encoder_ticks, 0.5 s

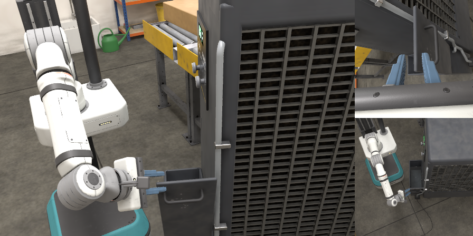R joints 4 56 67 50 89 105, 679 133 935, -29 79 -54, 69 -22 -69, 26. Torso joints 459. Camera 1237 -53 1487, -77 34 -54, 43 90 -5
2090,2680,2812,2622,3065,3244,26,459

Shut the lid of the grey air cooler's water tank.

2086,2795,2720,2671,3068,3300,26,459
